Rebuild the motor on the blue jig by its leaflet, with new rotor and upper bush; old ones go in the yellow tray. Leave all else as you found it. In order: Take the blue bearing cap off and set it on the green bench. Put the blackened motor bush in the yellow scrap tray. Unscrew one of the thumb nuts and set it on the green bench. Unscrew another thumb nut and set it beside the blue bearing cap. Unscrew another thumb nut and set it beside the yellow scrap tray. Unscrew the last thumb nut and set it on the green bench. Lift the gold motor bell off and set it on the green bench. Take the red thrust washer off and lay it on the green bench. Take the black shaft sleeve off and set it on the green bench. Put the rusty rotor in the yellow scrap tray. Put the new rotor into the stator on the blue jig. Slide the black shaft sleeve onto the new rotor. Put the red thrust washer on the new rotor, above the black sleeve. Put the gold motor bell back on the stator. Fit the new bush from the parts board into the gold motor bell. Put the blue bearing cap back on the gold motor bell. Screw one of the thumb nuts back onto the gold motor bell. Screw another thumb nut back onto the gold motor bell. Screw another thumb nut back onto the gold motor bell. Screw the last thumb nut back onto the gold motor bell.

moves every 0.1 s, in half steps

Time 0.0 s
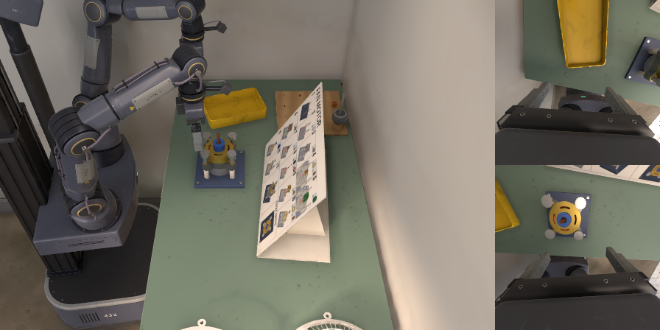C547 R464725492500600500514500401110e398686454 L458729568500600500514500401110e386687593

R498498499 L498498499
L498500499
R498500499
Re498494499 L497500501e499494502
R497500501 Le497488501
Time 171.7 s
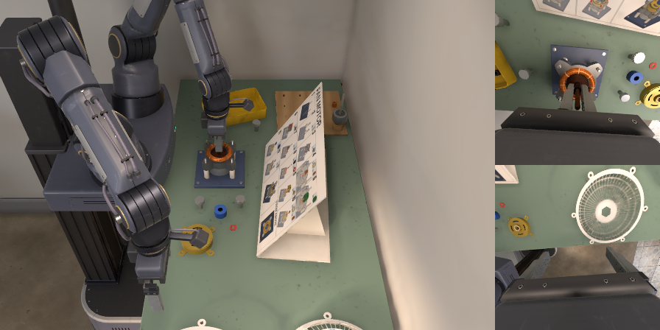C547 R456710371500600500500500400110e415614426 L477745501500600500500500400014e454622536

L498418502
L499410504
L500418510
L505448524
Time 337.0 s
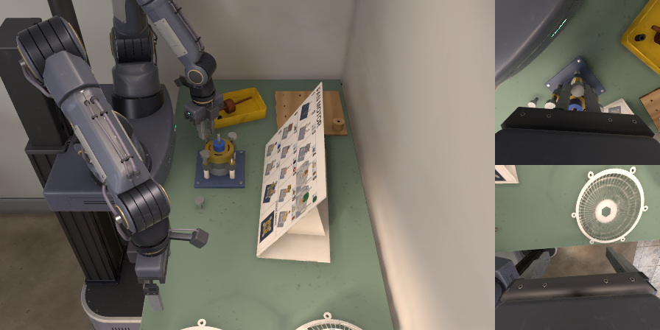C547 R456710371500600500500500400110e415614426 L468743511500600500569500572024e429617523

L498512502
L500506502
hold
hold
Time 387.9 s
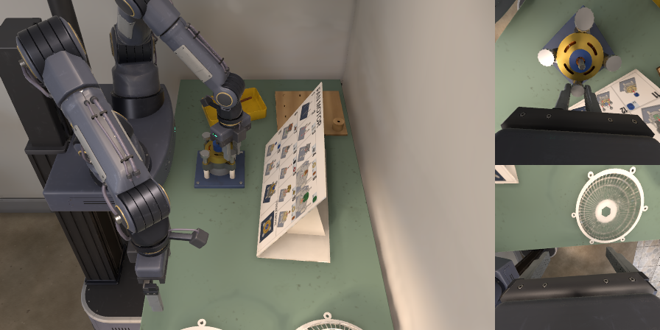C547 R456710371500600500500500400110e415614426 L487745491500600500571500571025e436629507

hold
hold
hold
L498498502500536500500
L497498504500574500500
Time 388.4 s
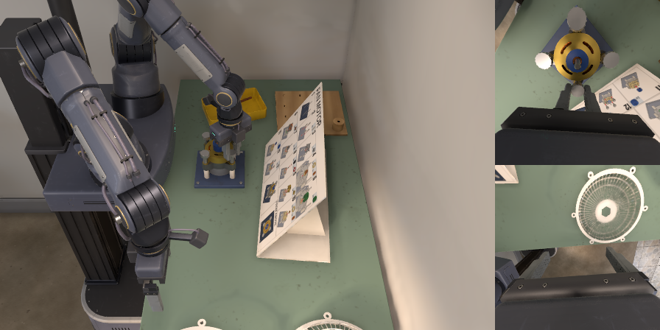C547 R456710371500600500500500400110e415614426 L487745491500600500582500557024e437628508

L497500504500598500500
L499500504500614500500
L499500504500620500500
L499500504500620500500e543492550
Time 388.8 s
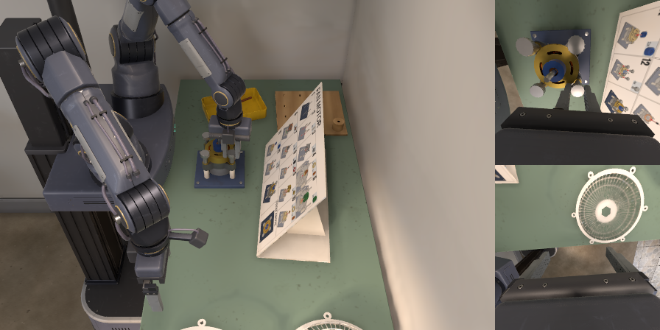C547 R456710371500600500500500400110e415614426 L487745491500600500597500477024e444625516

L499500504500618500500
L501500504500620500500
L502500502500622500500
L502500502500620500500
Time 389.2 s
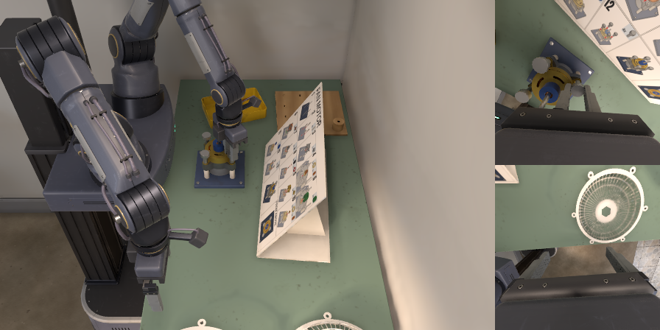C547 R456710371500600500500500400110e415614426 L486745492500600500544500410024e452625525

L502500502500620500500
L502500502500622500500
L502500500500618500500
L502500500500620500500
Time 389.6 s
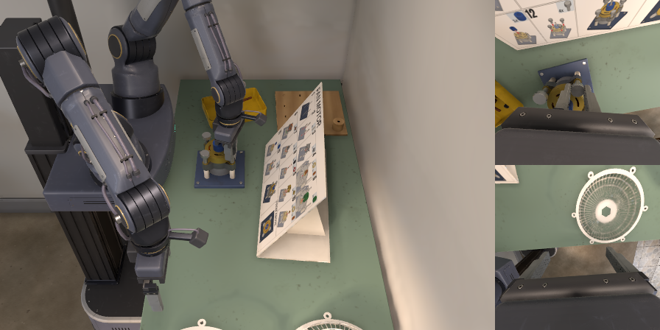C547 R456710371500600500500500400110e415614426 L486745492500600500456500410024e459626534

L502500500500618500500
L502500500500620500500
L502500498500622500500
L502500498500618500500
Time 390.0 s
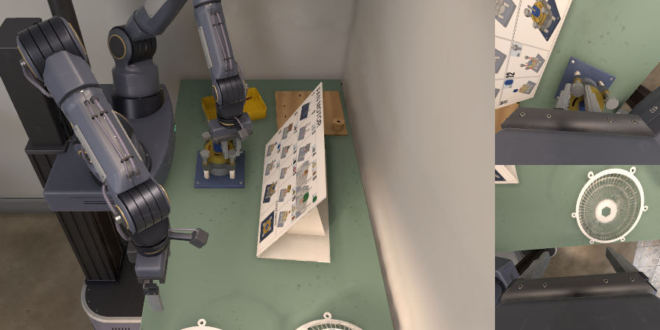C547 R456710371500600500500500400110e415614426 L487745492500600500403500478024e467629541

L500500498498620500500
L500500498498620500500
L500500498498622500500
L498500498498622500500
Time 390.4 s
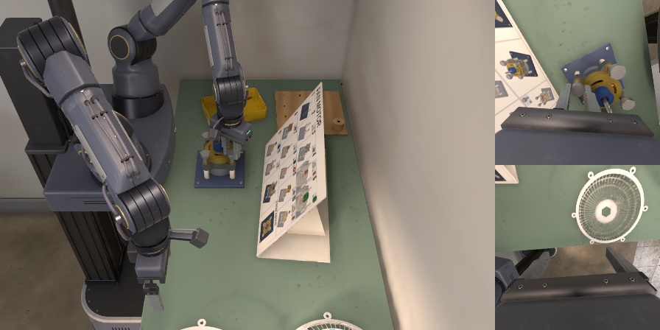C547 R456710371500600500500500400110e415614426 L487745492500600500422500562024e473634548

L498500498500620500500
L498500500500620500500
L498500500500618500500
L498500500500618502500
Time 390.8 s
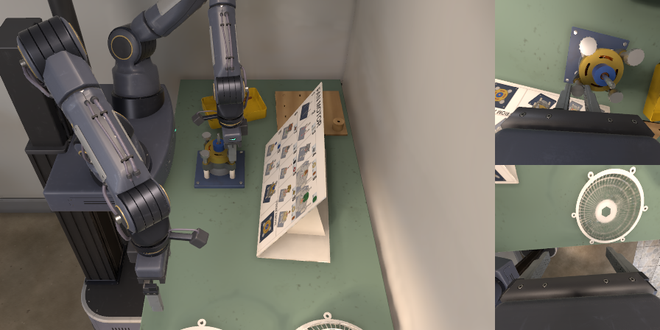C547 R456710371500600500500500400110e415614426 L487745492501600500499500600024e479639553

L498500500500620502500
L498500502500620500500
L498500502500622500500
L498500502500616500510
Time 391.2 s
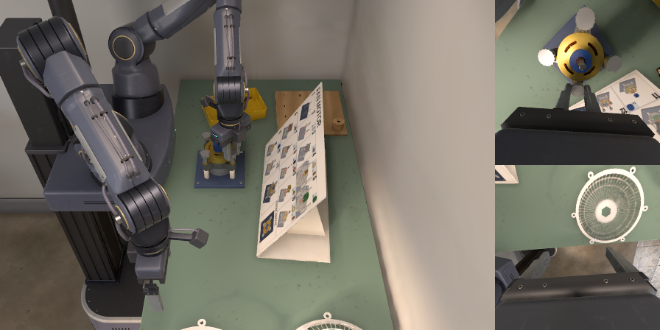C547 R456710371500600500500500400110e415614426 L487745491500600500577500563024e484646558

L498498502500582500509
L499498504500546500500
L499498504500518500500
hold
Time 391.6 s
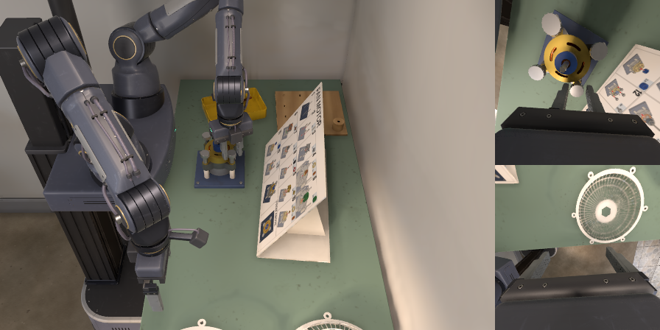C547 R456710371500600500500500400110e415614426 L487745492500600500593500536033e485648560

hold
L498500502
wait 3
L498498502500466500500
L498498502500428500500
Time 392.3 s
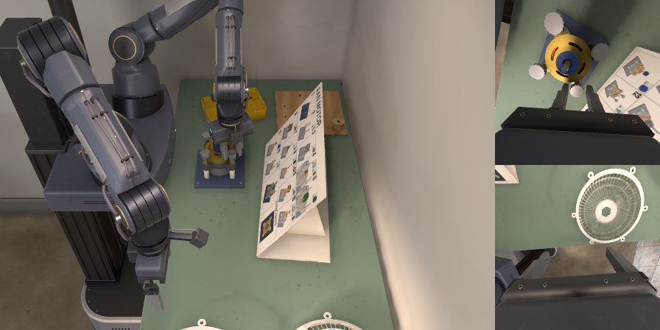C547 R456710371500600500500500400110e415614426 L487745492500600500589500546033e485648559

L498498502498404500500e488480489
L498498502498388500500
L498498502500382500500
L498500502500378500500
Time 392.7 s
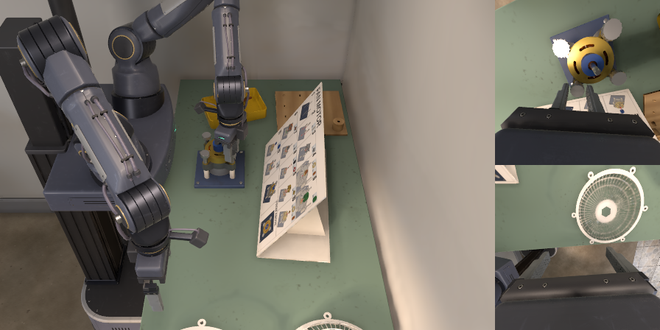C547 R456710371500600500500500400110e415614426 L487745492500600500529500596033e481642556

L500498502500382500500
L500498502500382500500
L498498502500380500500
L498498502500380500500
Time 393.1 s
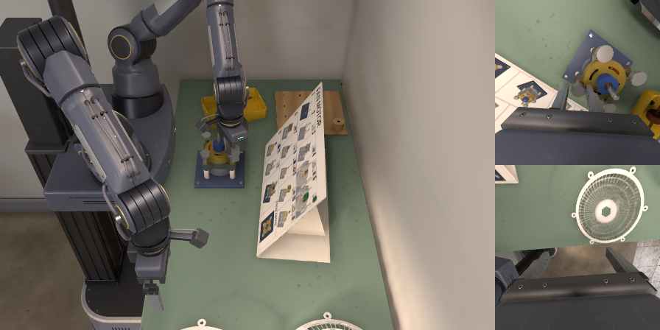C547 R456710371500600500500500400110e415614426 L487745492500600500445500583033e476636551

L498498502500378500500
L498498502500380500500
L498500502500382500500
L500500502500382500500
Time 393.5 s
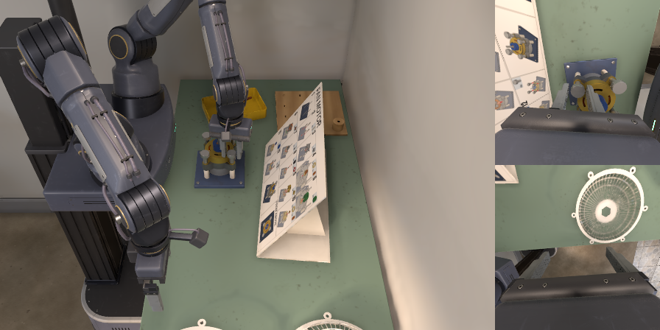C547 R456710371500600500500500400110e415614426 L487746491500600500400500508033e470631544

L500498502500382500500
L498498502500382500500
L498498502500378500500
L497498504500380500500
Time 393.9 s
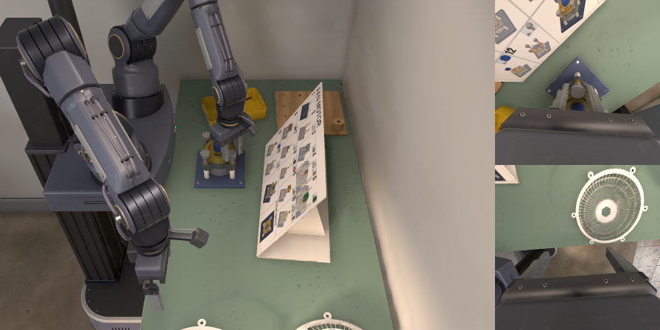C547 R456710371500600500500500400110e415614426 L487745492500600500432500427033e463627537

L498498502500380500500
L498500502500382500500
L498500502500380500500
L498500502500380500500
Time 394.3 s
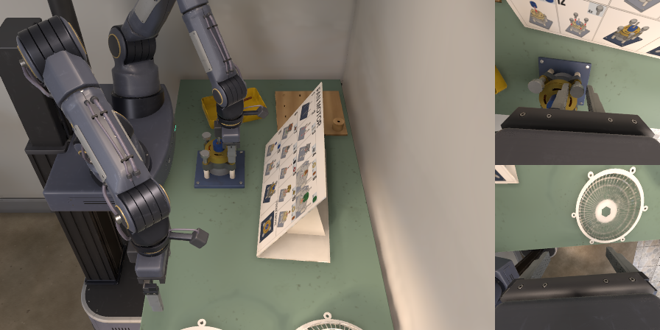C547 R456710371500600500500500400110e415614426 L487745491500600500515500401033e456625529

L498498502500382500500
L500498502500382500500
L499498504500382500500e470502467
L497500504500380498500
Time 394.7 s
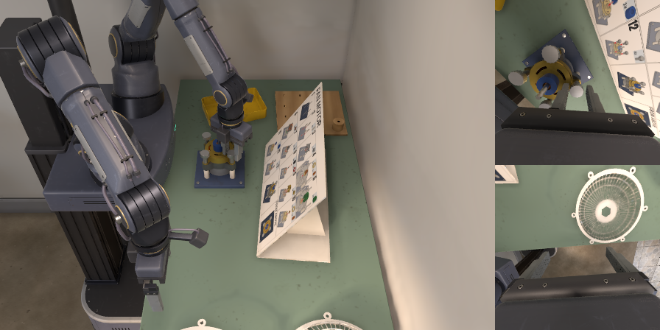C547 R456710371500600500500500400110e415614426 L487745492499600500586500449033e449625521

L498500502500380498500
L498498502500384500500
L498498502500380500500
L498498502500388500467
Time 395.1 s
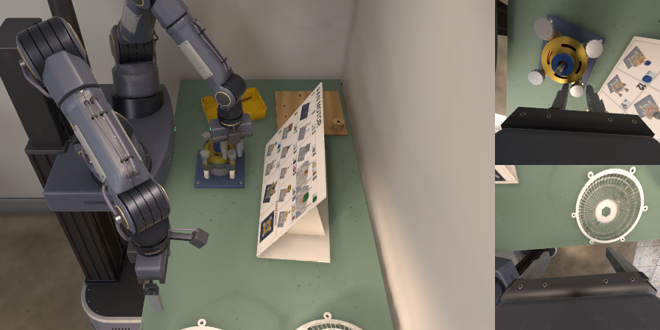C547 R456710371500600500500500400110e415614426 L487745492500600500593500536033e441627512

L500500502500418500500
L500500502500454500500
L498498502500482498500
hold
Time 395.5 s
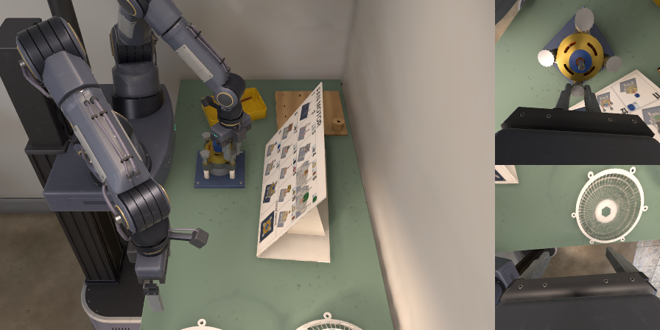C547 R456710371500600500500500400110e415614426 L487745492500600500571500571024e437628508

hold
hold
hold
L500498502500536500500
L500498502500572500500
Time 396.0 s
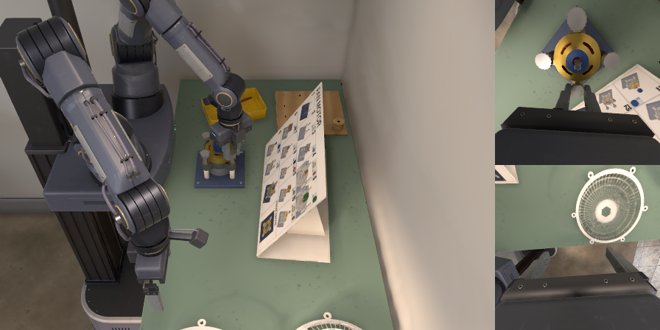C547 R456710371500600500500500400110e415614426 L487745492500600500582500557024e438628509

L500498502500598500500
L500498502500612500500
L500500502498618500500
L500500502498622500500
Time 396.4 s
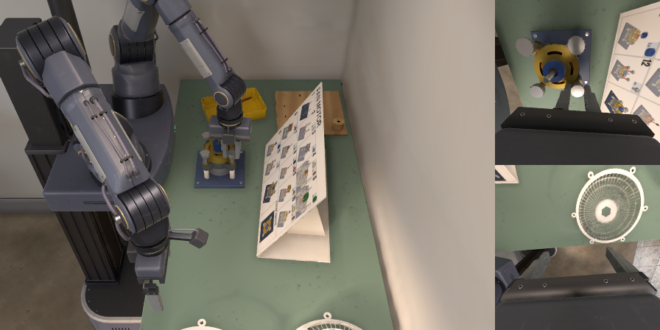C547 R456710371500600500500500400110e415614426 L487745491500600500598500478024e444626516

L500500502500620500500
L500500502500622500500
L502500502500620500500e542500545
L502498502500620500500
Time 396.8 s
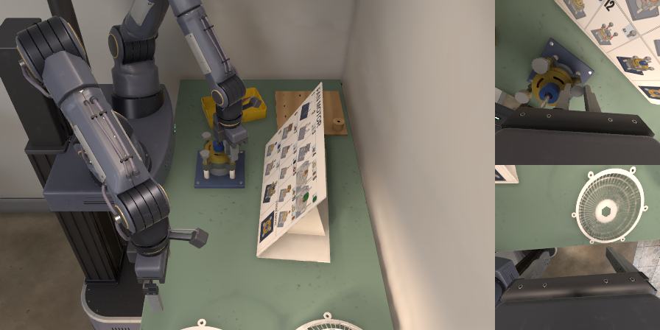C547 R456710371500600500500500400110e415614426 L486746492500600500543500410024e452625525

L502498502500618500500
L502498502500620500500
L502500500500622500500
L502500500500620500500
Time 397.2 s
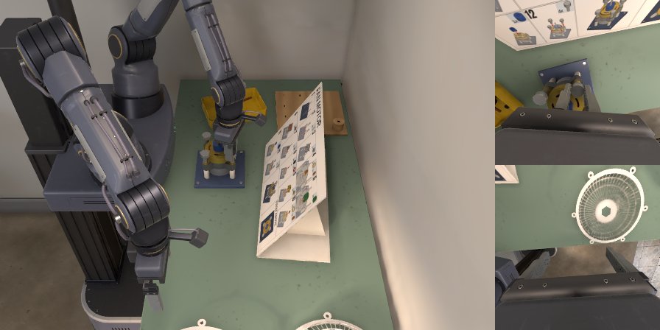C547 R456710371500600500500500400110e415614426 L486746492500600500456500410024e460626534

L502498500500618500500
L502498500500620500500
L500498500500620500500
L500498500500620500500
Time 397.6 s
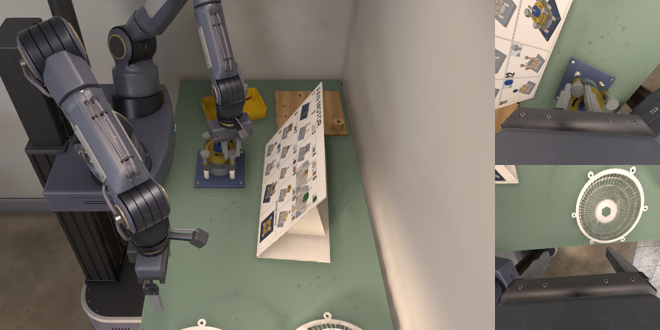C547 R456710371500600500500500400110e415614426 L487746492500600500402500478024e467629541

L500500500500620500500
L500500500500618500500
L500500500500620500500
L500500500500618500500
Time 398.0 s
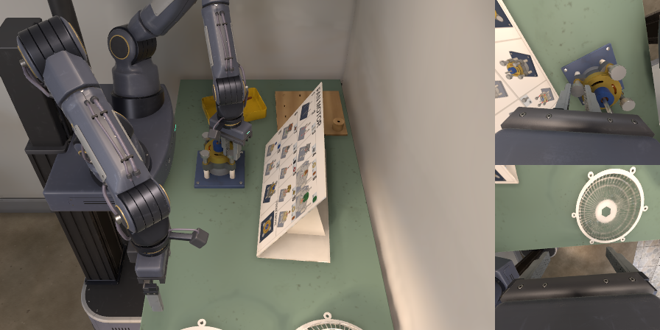C547 R456710371500600500500500400110e415614426 L487746492500600500422500563024e473634548

L498500500500620500500
L498498500500618500500
L498498500500620502500
L498500500500622502500
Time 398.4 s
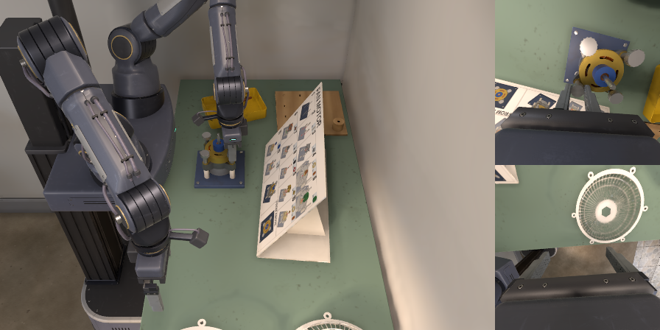C547 R456710371500600500500500400110e415614426 L487746492500600500499500600024e479639554

L498500500500622500500
L498500502500620500500
L498500502500620500500
L500500502500616500500
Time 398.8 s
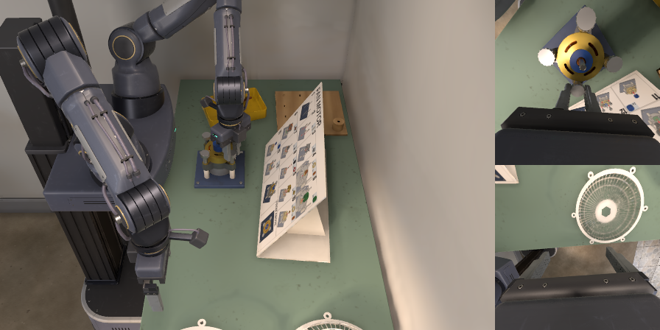C547 R456710371500600500500500400110e415614426 L487746491500600500577500564025e484646558

L498500502500584500500
L497500504500548500500
L497500504500524500500
L499500504
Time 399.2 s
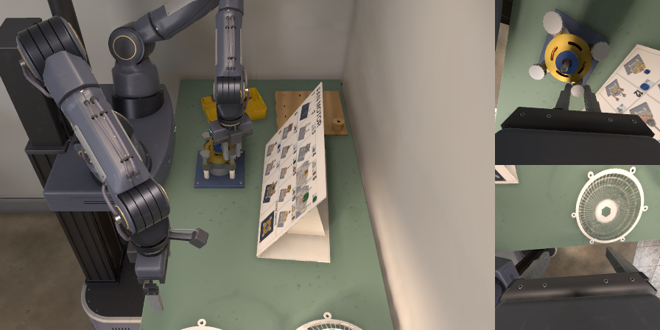C547 R456710371500600500500500400110e415614426 L487746491500600500593500537024e485649560

hold
hold
L499500504500502500511
hold
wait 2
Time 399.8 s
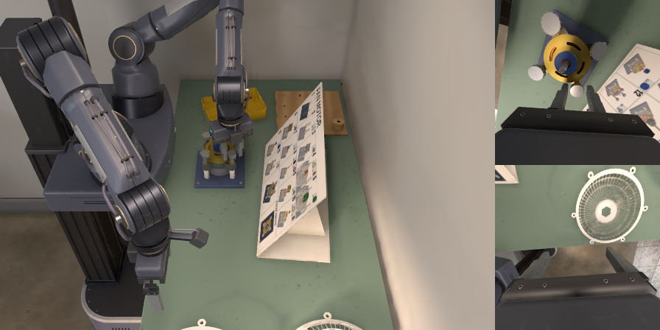C547 R456710371500600500500500400110e415614426 L487746492500600500593500536035e486649560

L498498502
hold
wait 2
L498484502e499498506
L498466502e494490511
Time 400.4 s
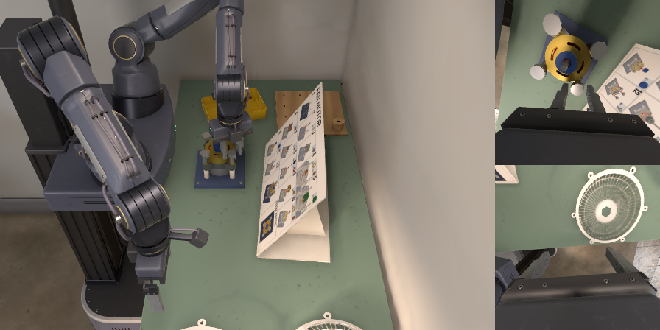C547 R456710371500600500500500400110e415614426 L487743491500600500593500536035e485649561

L498440502500496500500e483476515
L498420500500490500500
L496408489500480500500
L493408474500470500500
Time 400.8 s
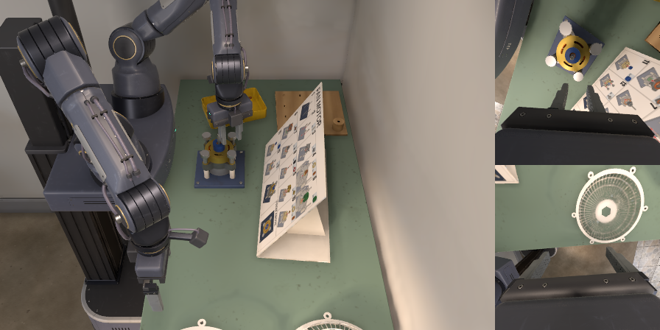C547 R456710371500600500500500400110e415614426 L487726490500600500589500546035e480642563

L491420463500466500500
L492436462500470500500
L494456472500482500500
L495474485500492500500
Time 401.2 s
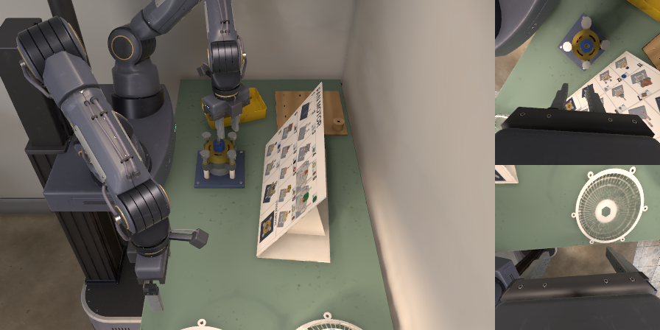C547 R456710371500600500500500400110e415614426 L485714482500600500579500561035e476636558

L497486493
hold
hold
hold
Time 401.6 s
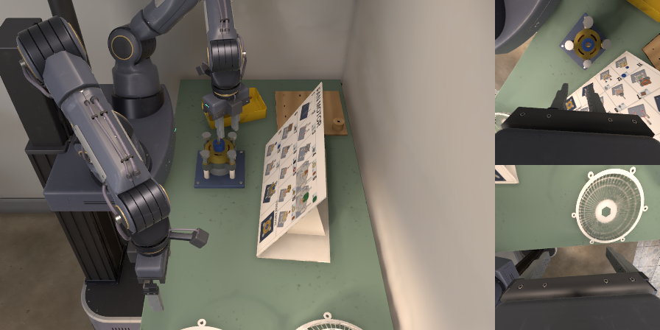C547 R456710371500600500500500400110e415614426 L485713482500600500579500562035e476636557

hold
hold
hold
hold
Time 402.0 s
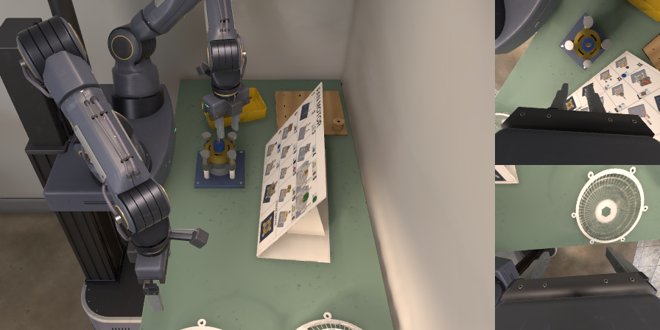C547 R456710371500600500500500400110e415614426 L485713482500600500579500562035e476636557

done
